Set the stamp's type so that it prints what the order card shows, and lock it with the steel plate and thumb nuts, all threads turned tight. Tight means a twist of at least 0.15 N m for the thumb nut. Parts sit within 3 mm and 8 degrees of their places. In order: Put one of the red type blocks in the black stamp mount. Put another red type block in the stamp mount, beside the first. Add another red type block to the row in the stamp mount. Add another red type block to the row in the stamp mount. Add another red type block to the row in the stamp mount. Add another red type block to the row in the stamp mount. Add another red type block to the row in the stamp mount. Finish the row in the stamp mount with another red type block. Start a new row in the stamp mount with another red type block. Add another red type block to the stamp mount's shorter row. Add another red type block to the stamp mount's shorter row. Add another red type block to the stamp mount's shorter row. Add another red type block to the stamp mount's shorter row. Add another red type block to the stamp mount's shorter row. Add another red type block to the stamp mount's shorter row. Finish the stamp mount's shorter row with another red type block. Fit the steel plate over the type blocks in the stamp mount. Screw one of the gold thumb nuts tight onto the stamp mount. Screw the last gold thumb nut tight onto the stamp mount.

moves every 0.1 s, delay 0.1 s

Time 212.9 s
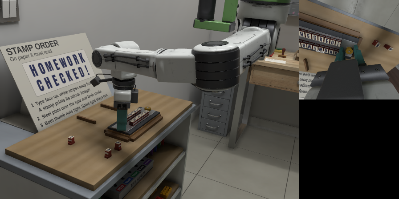C520 R483609472500600500502500400030e536539410

R500470500500500500540e503499498
R500463500500500500540e502501499
R500462500500500500540e500500500
R500464500500500500540e499498500
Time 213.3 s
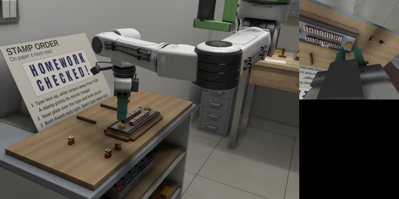C520 R483596472500600500502500400034e537539409

R500468500500500500540e497497501
R501475500500500500540e496503503
R500485500500500500537e498508502
R500494500
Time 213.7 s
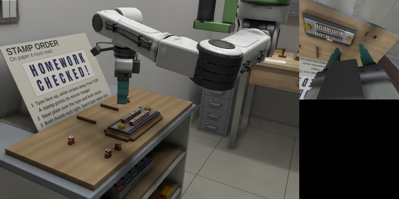C520 R483584472500600500502500400070e536540410

hold
hold
hold
hold
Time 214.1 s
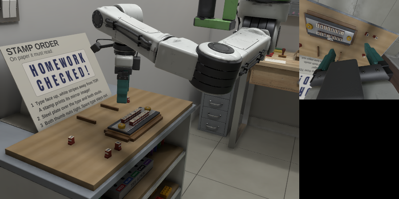C520 R483583472500600500502500400093e536540410

hold
hold
hold
hold
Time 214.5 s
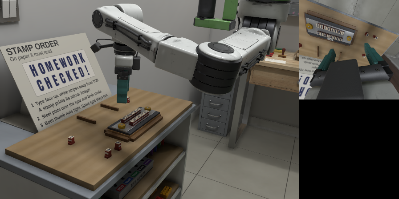C520 R483583472500600500502500400093e536540410

hold
hold
hold
hold
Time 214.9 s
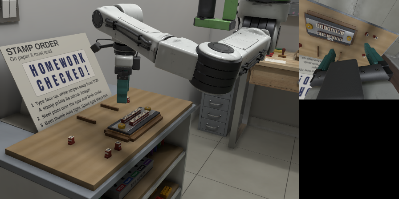C520 R483583472500600500502500400093e536540410

done
